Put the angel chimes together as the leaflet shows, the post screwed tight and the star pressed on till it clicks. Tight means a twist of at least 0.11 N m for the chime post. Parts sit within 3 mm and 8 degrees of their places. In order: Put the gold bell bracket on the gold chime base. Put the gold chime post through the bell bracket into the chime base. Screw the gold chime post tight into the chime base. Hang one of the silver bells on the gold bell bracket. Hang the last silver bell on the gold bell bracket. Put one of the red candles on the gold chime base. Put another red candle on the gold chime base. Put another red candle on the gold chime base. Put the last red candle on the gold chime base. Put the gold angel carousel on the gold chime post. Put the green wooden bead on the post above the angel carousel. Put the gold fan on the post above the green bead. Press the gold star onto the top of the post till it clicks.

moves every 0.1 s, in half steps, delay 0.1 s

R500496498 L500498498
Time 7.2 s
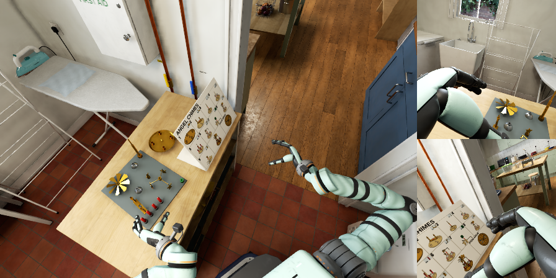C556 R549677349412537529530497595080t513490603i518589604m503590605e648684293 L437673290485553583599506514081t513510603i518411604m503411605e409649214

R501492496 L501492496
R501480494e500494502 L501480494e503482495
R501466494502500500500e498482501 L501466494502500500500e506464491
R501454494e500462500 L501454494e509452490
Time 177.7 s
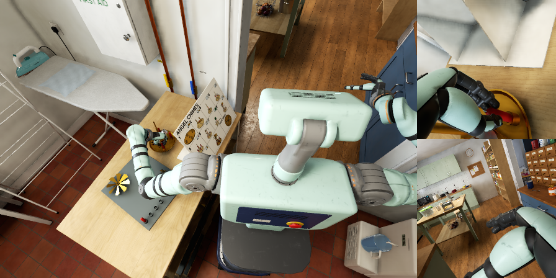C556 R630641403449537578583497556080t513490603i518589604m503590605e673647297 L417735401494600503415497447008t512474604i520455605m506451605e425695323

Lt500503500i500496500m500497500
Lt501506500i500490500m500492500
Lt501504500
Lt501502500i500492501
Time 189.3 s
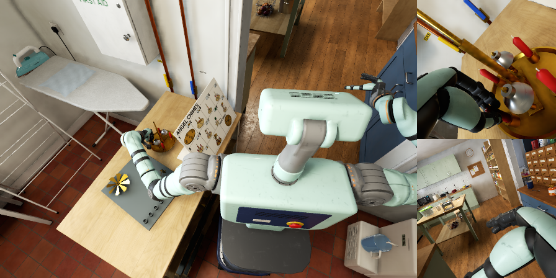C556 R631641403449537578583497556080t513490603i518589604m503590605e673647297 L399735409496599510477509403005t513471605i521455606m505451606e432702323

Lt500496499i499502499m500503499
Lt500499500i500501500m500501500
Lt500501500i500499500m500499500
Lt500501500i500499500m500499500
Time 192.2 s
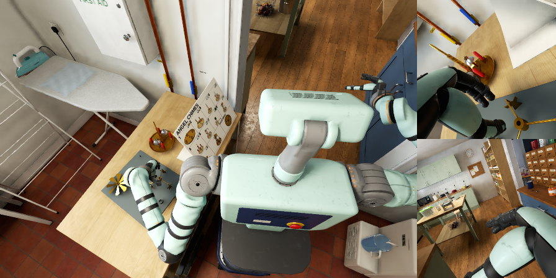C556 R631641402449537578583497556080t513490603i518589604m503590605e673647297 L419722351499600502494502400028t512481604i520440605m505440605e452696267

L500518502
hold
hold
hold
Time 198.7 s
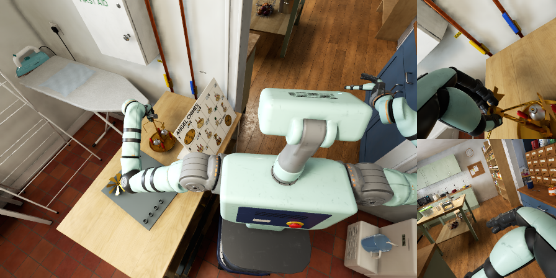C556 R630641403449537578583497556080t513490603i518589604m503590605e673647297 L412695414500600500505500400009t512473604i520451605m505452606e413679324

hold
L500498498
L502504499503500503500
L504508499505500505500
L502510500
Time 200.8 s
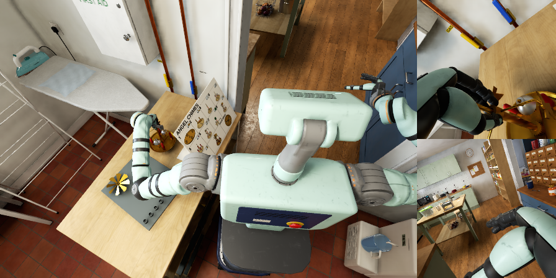C556 R631641403449537578583497556080t513490603i518589604m503590605e673647297 L412712415496600504505504400009t513473605i520451605m505452606e420690320

Lt500502500i500498500m500498500
Lt500503500i500497500m500497500
Lt500506500i500494500m500492499
Lt500509500i500490500m500488499
Lt500507499i500491500m500490499
hold
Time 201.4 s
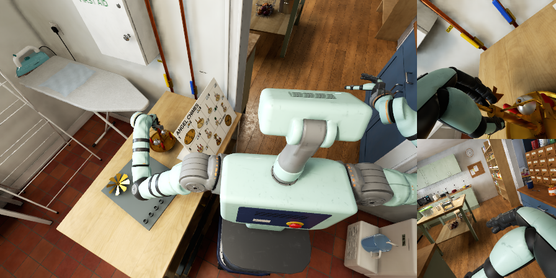C556 R631641403449537578583497556080t513490603i518589604m503590605e673647297 L412712415496600504505504400023t512479605i520444605m505444605e420690320

Lt500501500m500498500
hold
L500494498
L500474498
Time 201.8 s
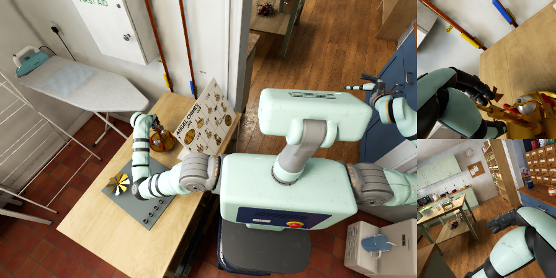C556 R631641403449537578583497556080t513490603i518589604m503590605e673647297 L412712415496600504505504400032t512483605i520439605m505438605e420690320

L500452498m500501500
L497424497500504500500
L486410490500508500500
L456440469500512500500e479468485
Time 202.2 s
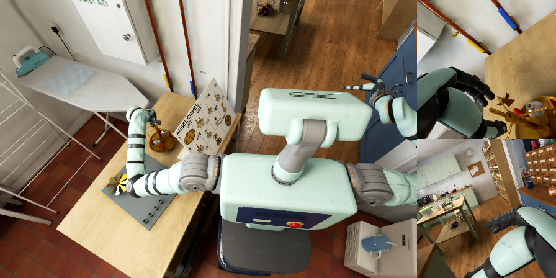C556 R631641403449537578583497556080t513490603i518589604m503590605e673647297 L412700414496600504503504400032t512483605i520438605m505438605e416685321

L438482443500516500500e495494462
L475516426503518503500e512520435
L525538417504518507500e529542416
L554544416506518510500e544550412
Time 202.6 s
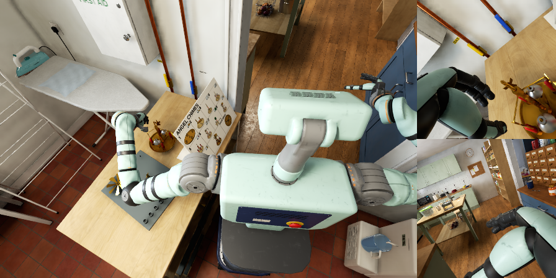C556 R630641403449537578583497556080t513490603i518589604m503590605e673647297 L405698402495600506491506401032t512483605i520438605m505439605e414683313

L565546419506518508500
L569546422505516505500
L567548422501516504500
L565548421498516501500e565522421
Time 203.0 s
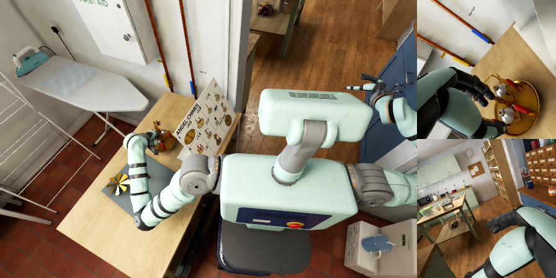C556 R631641403449537578583497556080t513490603i518589604m503590605e673647297 L418709384490599512478509403032t512483605i520438605m505439605e426693293

L564548423495516497500e566514426
L564548423491518494500e560502430
L564546425490518491500e556494433
L564546425488516491500e555490437
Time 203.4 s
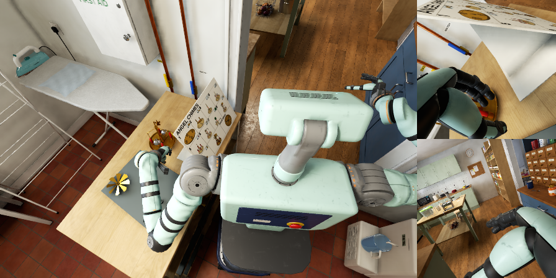C556 R631641403449537578583497556080t513490603i518589604m503590605e673647297 L432719367492599509466506406032t512483605i520438605m505439605e440696276

L563548427486516490500e553486443
L552552439488516491500e550490457
L538556456491514494500e544498474
L522550477495508497500e532506489
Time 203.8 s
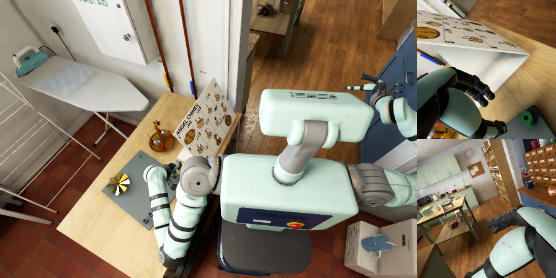C556 R631641402449537578583497556080t513490603i518589604m503590605e673647297 L444730352499600502455501411032t512483605i520438605m505439605e453694264

L508536494e518508500
L500518500e507504504
Le501502504
hold
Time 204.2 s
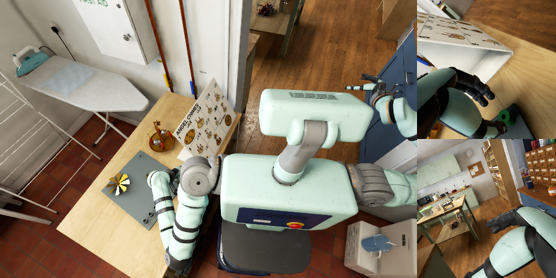C556 R631641403449537578583497556080t513490603i518589604m503590605e673647297 L446737350500600500453500412032t512483605i520438605m505439605e458695263

L500498502
hold
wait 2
L497500503
hold
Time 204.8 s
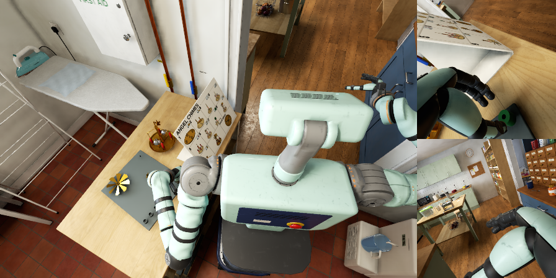C556 R631641403449537578583497556080t513490603i518589604m503590605e673647297 L446737350500600500453500412032t512483605i520438605m505439605e458696263

hold
hold
L500516500
L498532500e504502501
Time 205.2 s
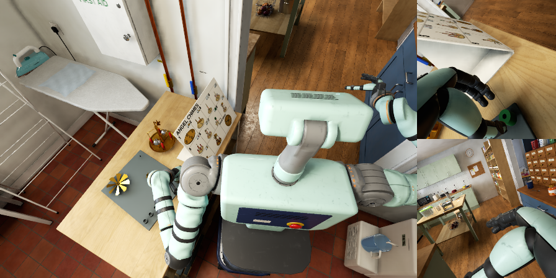C556 R631641403449537578583497556080t513490603i518589604m503590605e673647297 L446738350499600500453500412032t512483605i520438605m505439605e457696264

L498534500e492494498
L498528500e496496501
L500514500e501502502
L500502500e501502502
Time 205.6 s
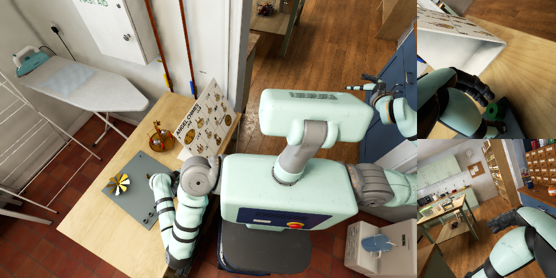C556 R631641403449537578583497556080t513490603i518589604m503590605e673647297 L446745350500600500453500412032t512483605i520438605m505439605e457696264

Le500500502
hold
Lt500496500i500503500m500503500
Lt500494500i500505500m500505500
Lt500494500i500505500
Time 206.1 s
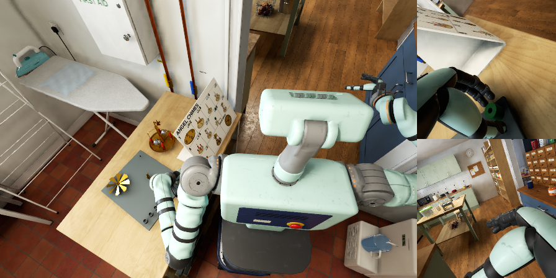C556 R631641403449537578583497556080t513490603i518589604m503590605e673647297 L446745350500600500453500412031t512482605i520439605m505439605e458696264

Lt500494500i500505500m500505500
Lt500495500i500505500m500505500
Lt500495500i500505500m500505500
Lt500495500i500505500m500505500
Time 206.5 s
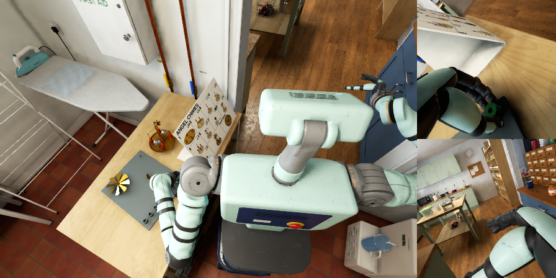C556 R631641403449537578583497556080t513490603i518589604m503590605e673647297 L446745350500600500453500412018t513475605i520445605m505445605e458696264

Lt500499500i500505500m501500500
Lt500497499i500502499m500501499
Lt500493498i499502499m500503499
Lt501492498
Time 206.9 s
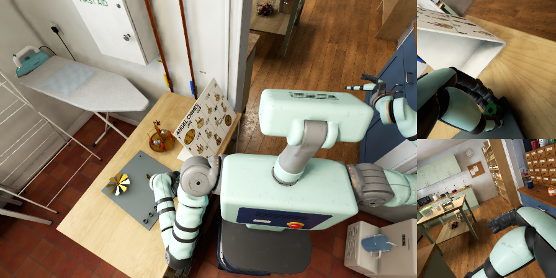C556 R631641403449537578583497556080t513490603i518589604m503590605e673647297 L446745350500600500453500412014t513475605i521449606m506447606e458696264

Lt501494498
L500496502m500503499
L497480503
L490462508503502503500
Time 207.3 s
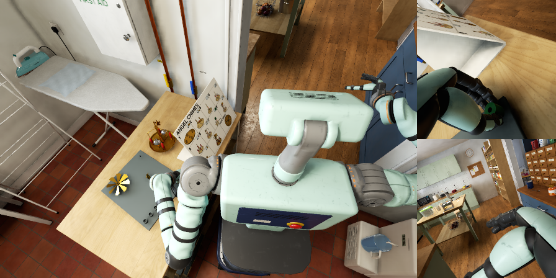C556 R631641403449537578583497556080t513490603i518589604m503590605e673647297 L446745350500600500453500412013t513473605i520448605m505447606e458696264

L471450526512502509500e480496505
L452444544520502517500e479506518
L443442554524502520500e473510526
L444444558522502520500t500494499e467510533
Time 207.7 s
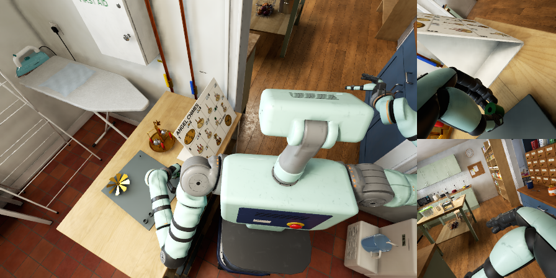C556 R631641402449537578583497556080t513490603i518589604m503590605e673647297 L440735356492599509452504412013t513474604i520448605m505447606e453695265

L447442563518502517500i500503499m500504498e457508541
L451442566516502512500e449506549
L454442569512502509500t500493498
L459438572
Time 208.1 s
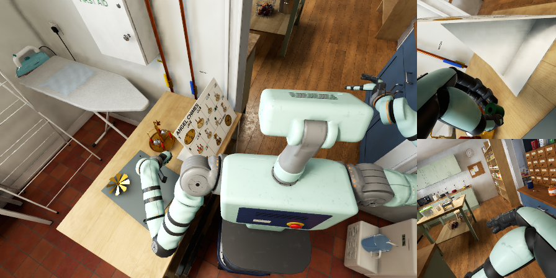C556 R631641403449537578583497556080t513490603i518589604m503590605e673647297 L428722370481596523449511414013t513474605i520449605m505447605e443696274

L465438576500498498500
L468438579495498495500
L472438582490498491500e424458592
L474440582487498486500
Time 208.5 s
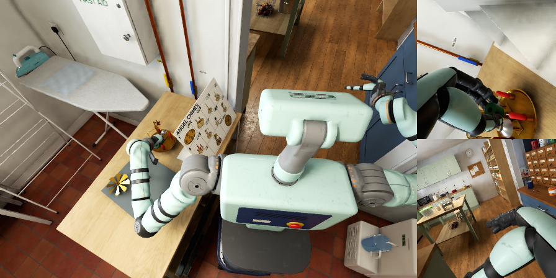C556 R631641403449537578583497556080t513490603i518589604m503590605e673647297 L420709387481595523450511414013t513473605i520449605m505447605e425691290

L475442584483498484500
L477446585480496483500
L478452579479496485500
L481464567481496485500
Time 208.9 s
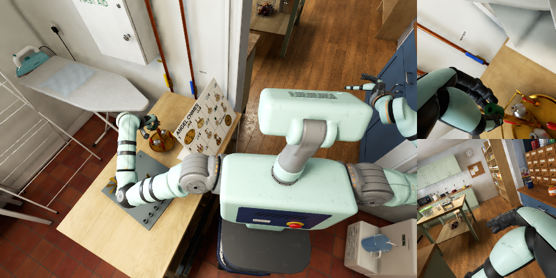C556 R630641403449537578583497556080t513490603i518589604m503590605e673647297 L415697405493599510452505412013t513473605i520449605m505447605e411677313

L488488540488498491500
L497508514
L500510500
hold
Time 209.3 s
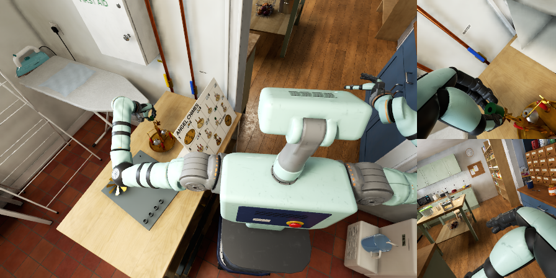C556 R630641403449537578583497556080t513490603i518589604m503590605e673647297 L412694415500600499454499411013t513473605i520449605m505447605e408669326

hold
hold
hold
hold
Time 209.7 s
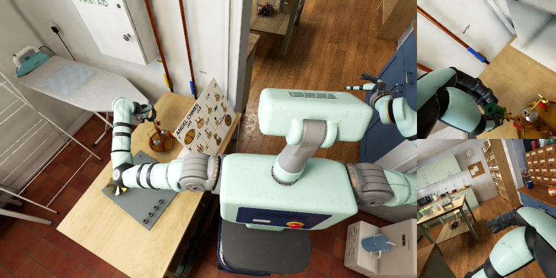C556 R630641403449537578583497556080t513490603i518589604m503590605e673647297 L412695415500600500454500411013t513473605i520449605m505447605e409669326

L502498499
L503496497
L501496496e502506500
hold
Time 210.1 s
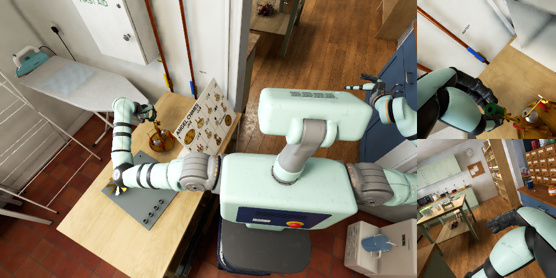C556 R630641403449537578583497556080t513490603i518589604m503590605e673647297 L412695415500600500454500411013t513473605i520449605m505447605e409669326

hold
hold
L500504498500498498500
L503512497
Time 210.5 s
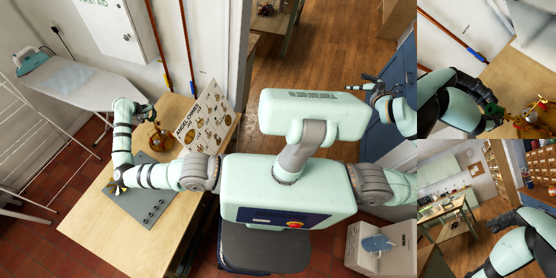C556 R630641403449537578583497556080t513490603i518589604m503590605e673647297 L412695415500600500454500411013t513473605i520449605m505447605e409670326

L503512497500500498500
L500512498
L500518498
L500524498
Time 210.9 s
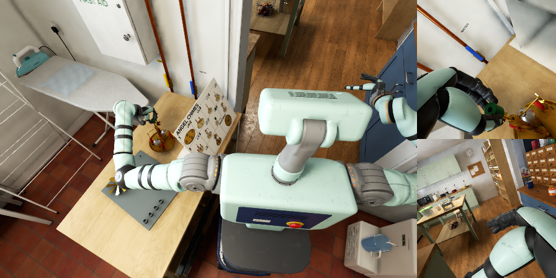C556 R630641403449537578583497556080t513490603i518589604m503590605e673647297 L412699414502600500454501411013t513473605i520449605m505447605e410672326

L500528498500500498500
L500530498
L500528498502500499500
L500522498
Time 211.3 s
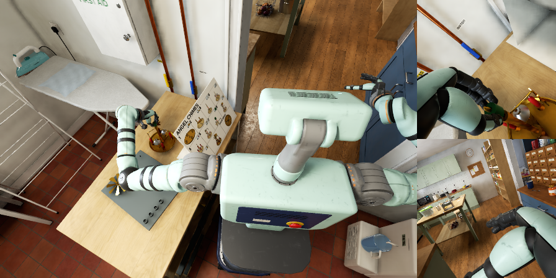C556 R630641403449537578583497556080t513490603i518589604m503590605e673647297 L412706414503600501454502411013t512473605i520449605m505447605e411676325

L500510498t502493499
hold
hold
Lt500497499i500501500m500502500
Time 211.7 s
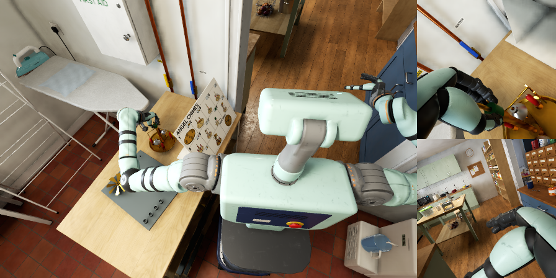C556 R630641403449537578583497556080t513490603i518589604m503590605e673647297 L412708414503600501454502411013t513473605i520449605m505447605e412678325

Lt499500500i500501500m500501500
Lt499501500i500499500m500499500
Lt500502500i500498500m500498500
Lt500502500i500497500m500497500
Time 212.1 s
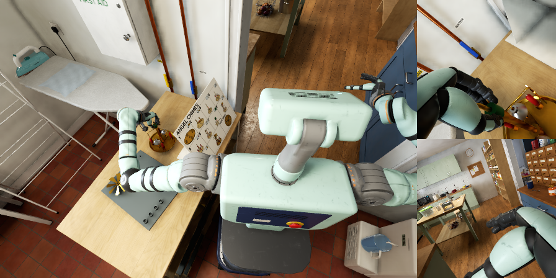C556 R630641403449537578583497556080t513490603i518589604m503590605e673647297 L412708414503600501454502411015t513475605i521448605m505446606e412678325

Lt500503500i500497500m500497500
Lt500508500i500492500m500492500
Lt500513500i500487500m500487500
Lt500517499i499483500m500483500
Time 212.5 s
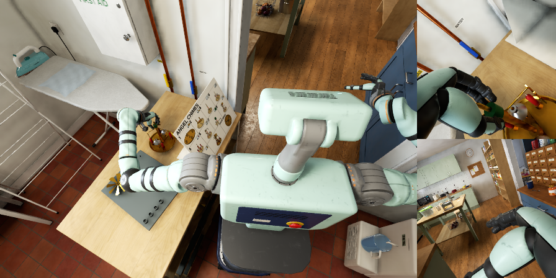C556 R630641403449537578583497556080t513490603i518589604m503590605e673647297 L412709414503600501454502411026t512480605i521442605m506441606e412678325

Lt500518499i499482500m500482500
Lt500514499i499486499
Li500492500
hold
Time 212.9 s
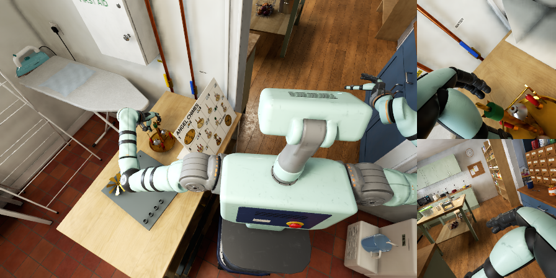C556 R630641403449537578583497556080t513490603i518589604m503590605e673647297 L412708414503600501454502411064t512498604i520422605m506422606e412678325

hold
L500486498
L500464498
L496446491
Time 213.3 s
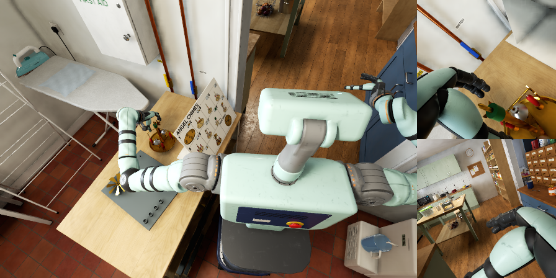C556 R630641403449537578583497556080t513490603i518589604m503590605e673647297 L412707414503600501454502411068t512501604i520420606m506420606e412678325

L485436476503496505500e484472480
L470452454508494510500e491490452
L454490429511492515500e504514427
L443516416512492519500e518534412
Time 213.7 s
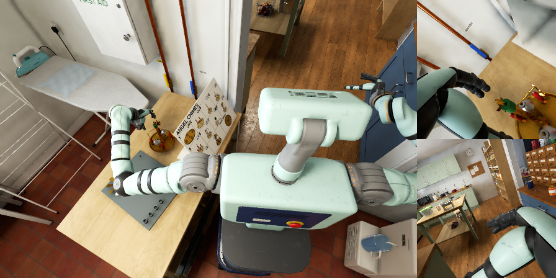C556 R631641403449537578583497556080t513490603i518589604m503590605e673647297 L407696407497600506457504410068t512501604i520420606m506420606e409673319

L438524410514492520500
L438528410510492517500
L437528412507492514500
L437528414504492509500
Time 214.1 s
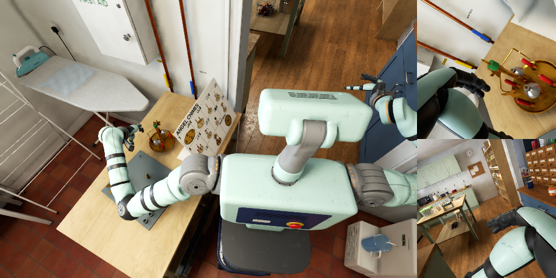C556 R630641403449537578583497556080t513490603i518589604m503590605e673647297 L393702388484598514462507408068t512501604i520421606m506420606e415681300

L437528414500492502500e524512452
L436528416494492492500e513500464
L434528416489492487500e500486475
L434530416487492485500
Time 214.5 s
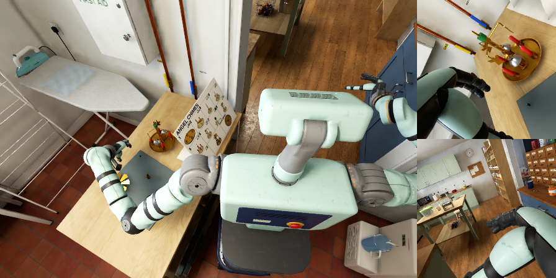C556 R631641403449537578583497556080t513490603i518589604m503590605e673647297 L379708370485598512467507406068t512501604i520421606m506420606e419683289

L434532418488492483500
L442544426488492483500
L451564439489490487500
L465578456492490492500
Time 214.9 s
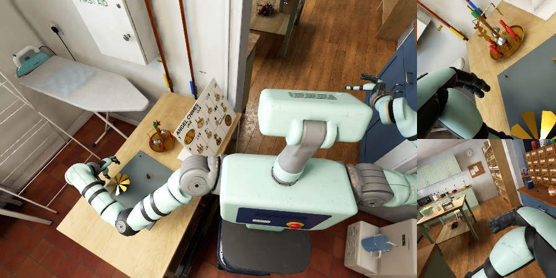C556 R630641402449537578583497556080t513490603i518589604m503590605e673647297 L366717352497600504473503404068t512501604i520421606m506420606e417679288

L483584477493492496500
L494572490496494499500
L499550498
L502528500
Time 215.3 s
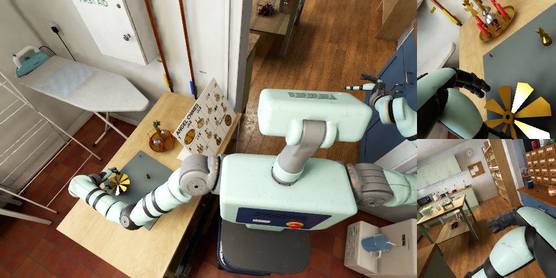C556 R630641403449537578583497556080t513490603i518589604m503590605e673647297 L362734347501600500479501402068t512501604i520421606m506420606e418683293

hold
hold
hold
L500498500m500501499
Lt500503501i498497500m499513497
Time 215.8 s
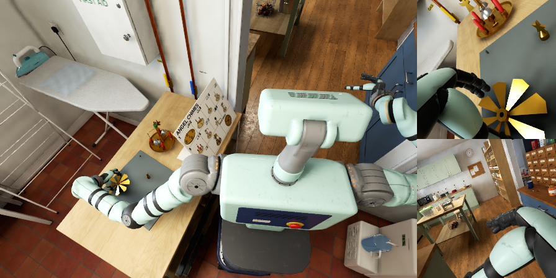C556 R630641403449537578583497556080t513490603i518589604m503590605e673647297 L363737348500600500479500402068t512501604i520421606m506420606e419684294

Lt500506500i495493499m498531486
Lt500508499i494492498m499540467
Lt501507498i495494498m501529462
Lm501514474
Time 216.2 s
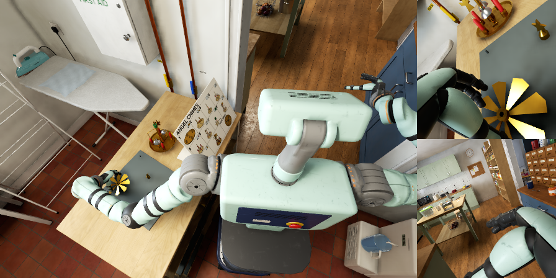C556 R630641403449537578583497556080t513490603i518589604m503590605e673647297 L362737348500600500479500402061t512506604i516414605m504450592e419684294

hold
Lt500501500m500501495
hold
hold
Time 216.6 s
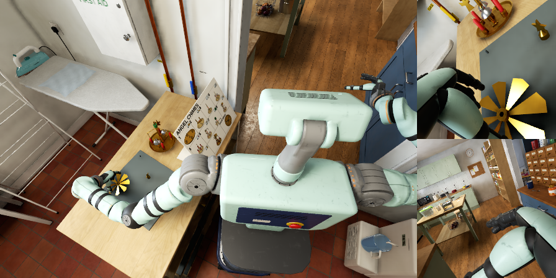C556 R630641403449537578583497556080t513490603i518589604m503590605e673647297 L362737348500600500479500402061t513511603i513411604m505464566e419684294

hold
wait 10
L502508500t500496501i499509501
L502522500t500495501
L502528500t500496501i500507501
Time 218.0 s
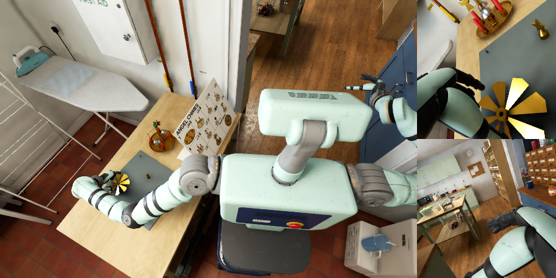C556 R630641403449537578583497556080t513490603i518589604m503590605e673647297 L362738348500600500479500402059t513510603i513413604m505464563e419685294

L501530502t500493501
L500526500i500505501m500500499
L500516500t500498500i500501500
L502506500t500498499
